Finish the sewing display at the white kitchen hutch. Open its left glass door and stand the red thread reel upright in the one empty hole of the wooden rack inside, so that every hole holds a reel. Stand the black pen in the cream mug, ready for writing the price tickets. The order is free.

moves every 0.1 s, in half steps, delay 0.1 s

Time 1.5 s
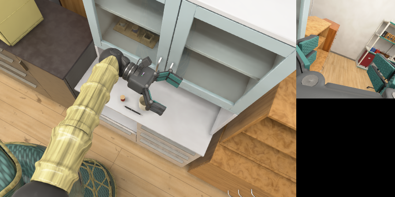C568 R531677326586510450452486414112e456628245

hold
R500504500
R500510500e500510500
R500520500e500522500
R500530500e500534500
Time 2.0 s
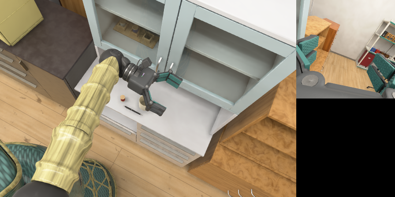C568 R531679326586510450452486414112e456629245

R500540500e500540500
R498548501e501544502
R498552501e502544503
R500548500e501542502
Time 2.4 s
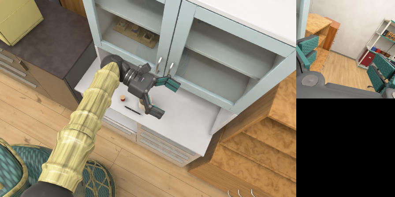C568 R531688326586510450452486414112e456637245

R500542500e500542500
R500542500e500542500
R500542500e500542500
R500542500e500542500
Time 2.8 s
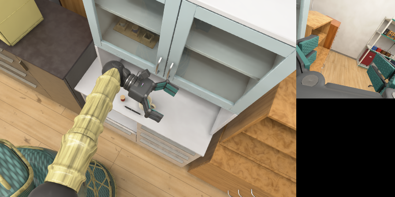C568 R531698326586510450452486414112e456647245

R500542500e500542500
R500540500e500542500
R500540500e500542500
R500542500e500542500
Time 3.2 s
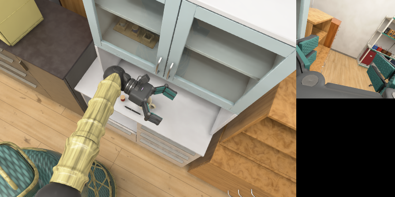C568 R531707326586510450452486414112e456656245

R500540500e500542500
R498540501e500542500
R498542501e500542500
R500542500e500542500
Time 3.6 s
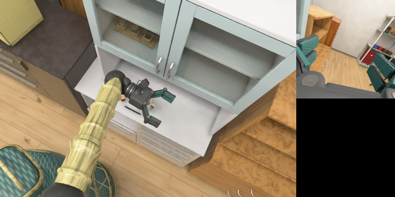C568 R531716326586510450452486414112e456665245

R500540500e500542500
R500540500e500542500
R500542500e500542500
R500540500e500542500
